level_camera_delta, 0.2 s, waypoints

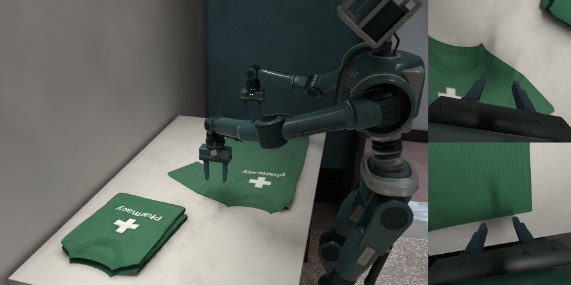R 179 754 2003, 1 100 1, -96 0 27, 55. L 1 777 1414, 0 100 0, -96 0 29, 55. Base. Camera 1658, 0 41 91, 100 1 0

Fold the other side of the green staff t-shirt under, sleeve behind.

R500503500500500500500 L500502500 B500500500
